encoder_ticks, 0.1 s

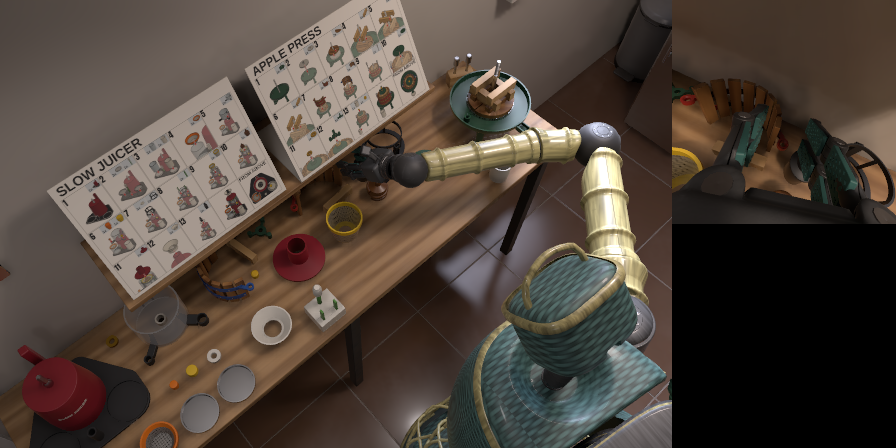R joints 82 44 96 116 -145 -60 64, 833 -51 912, 80 28 -54, 34 -94 1, 51. Torso joints 523. Base. Camera -47 446 2323, 45 -22 -87, -52 -85 -5
2977,2552,3140,3372,396,1361,2778,51,523,0,0,2048

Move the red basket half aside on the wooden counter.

2961,2527,3142,3334,382,1370,2772,28,523,0,0,2048
